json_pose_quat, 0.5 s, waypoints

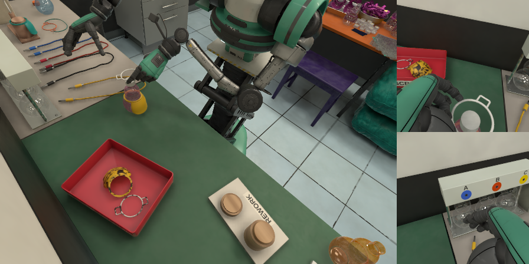R 542 -330 229, 42 49 -76, 76 -65 0, 96, tips 15 -12 123, 21 106 124, 4 107 125, -12 107 122, -28 105 102. L 459 -171 182, 31 -62 -73, -90 -44 -1, 44, tips 15 -7 124, 15 -87 125, 6 -45 64, -10 -42 58, -22 -41 52. Base. Camera 821 394 711, -50 -33 -80, -66 75 10
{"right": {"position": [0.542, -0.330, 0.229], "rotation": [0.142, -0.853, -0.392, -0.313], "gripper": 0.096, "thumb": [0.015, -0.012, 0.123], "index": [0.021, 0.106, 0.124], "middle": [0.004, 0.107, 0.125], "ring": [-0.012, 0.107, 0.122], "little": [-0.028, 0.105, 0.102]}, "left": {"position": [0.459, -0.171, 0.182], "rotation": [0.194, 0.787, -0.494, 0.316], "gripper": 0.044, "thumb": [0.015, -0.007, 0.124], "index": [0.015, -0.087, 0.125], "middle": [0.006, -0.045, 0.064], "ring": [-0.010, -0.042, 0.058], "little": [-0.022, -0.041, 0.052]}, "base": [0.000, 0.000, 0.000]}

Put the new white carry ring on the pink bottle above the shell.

{"right": {"thumb": [0.014, -0.013, 0.123]}, "left": {"position": [0.467, -0.171, 0.146], "rotation": [0.193, 0.787, -0.493, 0.316], "gripper": 0.029, "thumb": [0.016, -0.014, 0.124], "index": [0.015, -0.079, 0.125], "ring": [-0.010, -0.041, 0.058], "little": [-0.021, -0.041, 0.053]}}
